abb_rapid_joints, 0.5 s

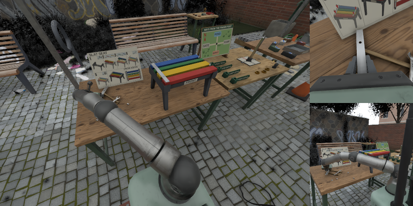R joints -33 73 -7 41 -44 52 87, 793 292 27, 62 -36 -70, -50 -87 0, 26. Torso joints 389. Camera 5 121 679, 62 -25 -75, -37 -93 0
MoveAbsJ [-33.4,73.2,-6.6,40.8,-44.4,51.8,86.7], vmax, fine, tool0;
g_MoveTo 25.5;
Set_torso [389.2];

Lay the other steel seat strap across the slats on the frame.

MoveAbsJ [-30.8,59.5,-4.8,55.1,-47.0,49.7,85.8], vmax, fine, tool0;
g_MoveTo 0.0;
Set_torso [390.3];
